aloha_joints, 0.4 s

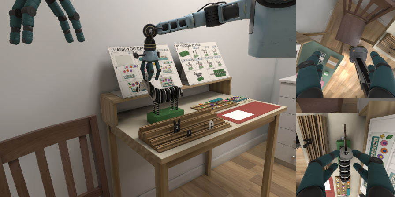R joints 90 44 -101 74 -91 78 -120, 575 -289 256, 5 -4 -100, 87 -50 6, 26, tips 19 -20 131, 19 22 132, -19 27 131, -19 -28 131. L joints 120 57 -107 89 -74 99 -59, 497 320 447, 0 0 -100, 0 -100 0, 112, tips 19 66 131, 19 -66 131, -19 -66 131, -19 66 131. Torso joints 849. Base. Camera 107 634 427, 45 -85 -26, -89 -45 -4
[2.092, 0.995, -1.866, 1.560, -1.295, 1.720, -1.027, 1.00, 0.019, 0.066, 0.131, 0.019, -0.066, 0.131, -0.019, -0.066, 0.131, -0.019, 0.066, 0.131, 1.568, 0.770, -1.755, 1.298, -1.583, 1.360, -2.086, 0.23, 0.019, -0.020, 0.131, 0.019, 0.022, 0.132, -0.019, 0.027, 0.131, -0.019, -0.028, 0.131, 0.849, 0.000, 0.000, 0.000]

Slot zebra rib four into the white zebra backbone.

[2.092, 0.995, -1.866, 1.560, -1.295, 1.720, -1.027, 1.00, 0.019, 0.066, 0.131, 0.019, -0.066, 0.131, -0.019, -0.066, 0.131, -0.019, 0.066, 0.131, 1.534, 0.761, -1.763, 1.282, -1.596, 1.322, -2.087, 0.10, 0.019, -0.015, 0.129, 0.019, 0.015, 0.131, -0.019, 0.027, 0.131, -0.019, -0.027, 0.132, 0.849, 0.000, 0.000, 0.000]
